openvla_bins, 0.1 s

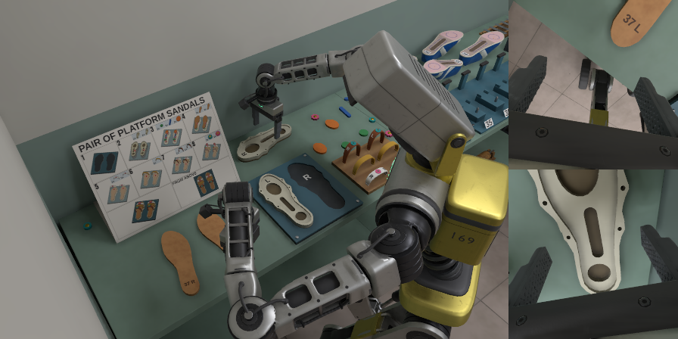R 42 -141 1571, 2 71 70, -68 -50 53, 92. L -31 207 1164, 3 71 70, 48 -62 62, 90. Base. Camera 1060, -3 -71 -70

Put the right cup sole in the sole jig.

128 133 132 128 128 128 213 128 128 128 128 128 128 209 128 128 128
